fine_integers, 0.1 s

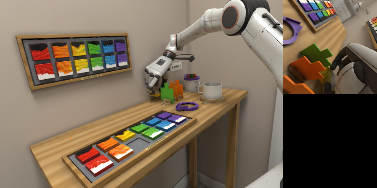R 725 26 42, 30 11 -95, -35 94 0, 25, tips 23 33 155, 24 97 157, 9 62 97, -14 57 87, -30 56 78. Base. Camera -29 474 280, 87 -42 -26, -45 -89 -10
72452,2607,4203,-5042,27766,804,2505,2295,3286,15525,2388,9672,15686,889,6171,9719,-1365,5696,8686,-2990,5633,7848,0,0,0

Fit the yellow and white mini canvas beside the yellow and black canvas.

71938,3068,7799,-4313,27890,686,1014,2393,4086,15270,2481,8951,15435,889,6171,9319,-1365,5795,8287,-2990,5733,7548,-8,12,0
